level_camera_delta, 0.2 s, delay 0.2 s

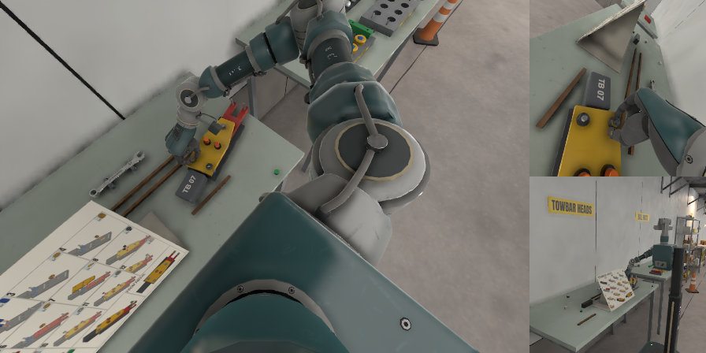R -244 572 287, 1 100 0, -72 1 -69, 12, tips 15 28 125, 15 67 125, 6 44 65, -10 42 58, -22 41 52. Base. Head -49 69. Camera 637, 0 93 36, 100 0 0

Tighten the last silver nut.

R500500500500454500501t500498500i500499500m500499508r500500506l500499505 B500500500 E500500
